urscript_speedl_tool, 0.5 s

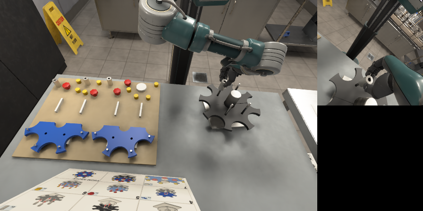R 288 451 457, 0 100 1, -2 -1 100, 15, tips 15 31 124, 23 62 125, 6 60 125, -10 43 56, -22 42 51. Base. Camera 611, 3 81 59, 100 -4 0

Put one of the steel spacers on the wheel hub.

speedl(in_tool([0.000, -0.002, 0.069, 0.00, 0.00, 0.00]), a=5)
rq_move(255)
set_thumb([0.000, 0.000, 0.000])
set_index([0.000, 0.000, 0.000])
set_middle([0.000, 0.000, 0.000])
set_ring([0.000, 0.000, 0.000])
set_little([0.000, 0.000, 0.000])
set_base([0.000, 0.000, 0.000])
